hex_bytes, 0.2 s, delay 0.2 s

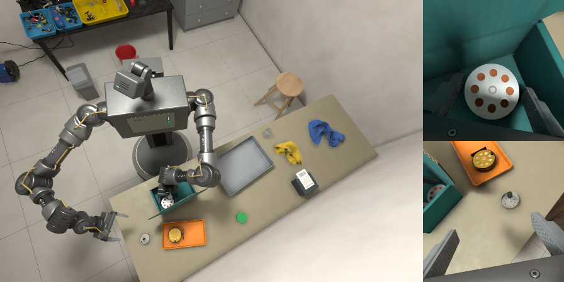R -279 1190 -42, 62 77 -13, -20 0 -98, 99. L -73 1338 93, -4 81 -59, -100 0 6, 80. Base. Camera 1367, 13 93 34, 99 -14 0

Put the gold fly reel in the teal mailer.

97189498281276C7D11E48F980A61B80080080044C800800800
